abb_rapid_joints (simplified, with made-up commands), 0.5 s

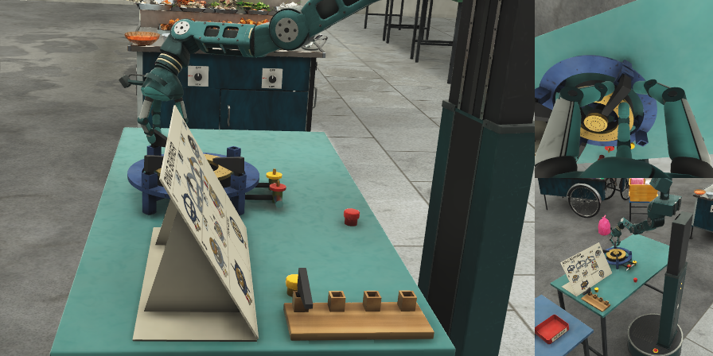R joints 38 49 39 42 -75 102, 577 -286 120, 5 3 -100, -83 -55 -5, 33, tips 0 -25 152, 22 12 152, -22 12 152. Torso joints 776. Base. Camera 848 1333 614, -30 -89 -34, -95 30 5
MoveAbsJ [37.8,48.9,38.8,41.8,-75.3,102.3], v10, fine, tool0;
g_MoveTo 33.3;
Set_thumb [0.0,-24.9,152.2];
Set_index [21.6,12.5,152.3];
Set_middle [-21.6,12.5,152.1];
Set_torso [775.8];
Set_base [0.0,0.0,0.0];

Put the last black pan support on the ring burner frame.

MoveAbsJ [37.8,47.3,46.1,41.4,-79.4,105.4], v60, fine, tool0;
g_MoveTo 36.0;
Set_thumb [0.0,-27.3,152.3];
Set_index [23.8,13.6,152.8];
Set_middle [-23.7,13.6,152.6];
Set_base [-0.2,0.0,0.0];
